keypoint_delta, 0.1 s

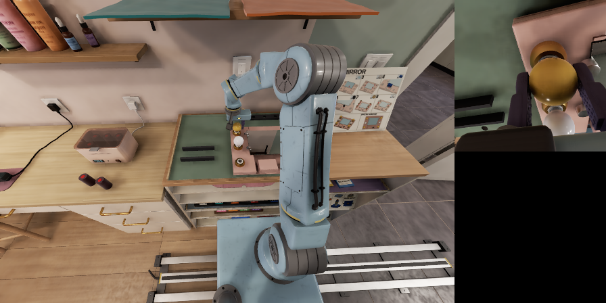R 25 498 542, 1 100 0, 100 -1 4, 41. Base. Camera 577, 0 79 62, 100 0 0

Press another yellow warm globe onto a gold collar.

R501500500506499500487500500
